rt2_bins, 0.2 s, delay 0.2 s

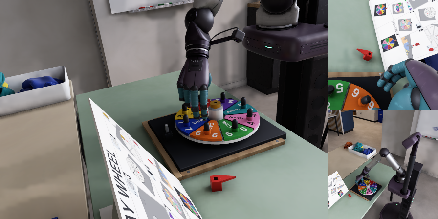R 489 247 120, 0 0 -100, 59 81 0, 36, tips 15 21 124, 24 72 125, 6 72 125, -10 40 66, -22 40 59. Base. Camera 758 813 448, -25 -86 -45, -93 34 -12

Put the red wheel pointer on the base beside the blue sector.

0 139 160 118 128 127 146 159 128 128 128 128 128 128 128 128 128 128 128 128 128 128 128 128 128 128
